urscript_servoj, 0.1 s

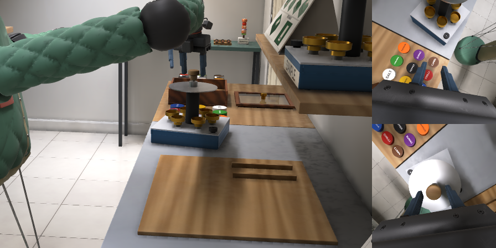R joints 108 1 -90 92 -77 79 -156, 641 324 226, 7 18 -98, 92 -38 0, 56. L joints 123 95 -107 110 117 -91 -56, 571 598 198, 12 -46 -88, -97 -25 1, 37. Torso joints 530. Base. Camera 711 -1442 547, -5 96 -27, 100 6 3
servoj([1.8889, 0.0239, -1.5757, 1.6048, -1.3379, 1.3810, -2.7311]) # right
rq_move(125) # right
servoj([2.1532, 1.6541, -1.8636, 1.9169, 2.0480, -1.5855, -0.9739]) # left
rq_move(170) # left
set_torso([0.530])
set_base([0.000, 0.000, 0.0000])

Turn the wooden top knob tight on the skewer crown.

servoj([1.9038, -0.0315, -1.5924, 1.5207, -1.2609, 1.5071, -2.7713]) # right
set_base([0.000, 0.000, -0.0003])
